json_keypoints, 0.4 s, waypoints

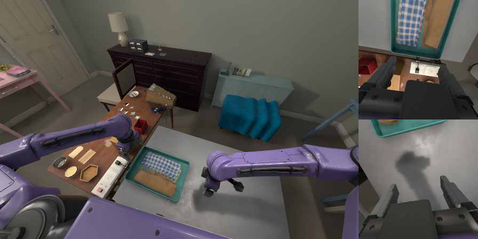R 303 -80 191, 0 0 -100, 99 -14 0, 92. L 354 310 227, 0 0 -100, -99 14 0, 92. Base. Camera 126 19 795, 64 15 -75, 23 -97 0
{"right": {"points": [302.7, -80.7, 311.5, 247.1, -72.1, 191.6, 357.9, -88.3, 191.4]}, "left": {"points": [353.6, 310.8, 346.5, 298.2, 317.8, 226.4, 409.5, 302.6, 226.7]}, "base": [0.0, 0.0, 0.000]}

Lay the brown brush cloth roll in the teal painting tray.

{"right": {"points": [305.8, -125.1, 320.9, 250.1, -117.2, 201.0, 360.9, -133.4, 200.8]}, "left": {"points": [362.9, 318.4, 361.1, 307.4, 325.8, 241.0, 418.7, 310.6, 241.1]}, "base": [0.1, 0.0, 0.000]}
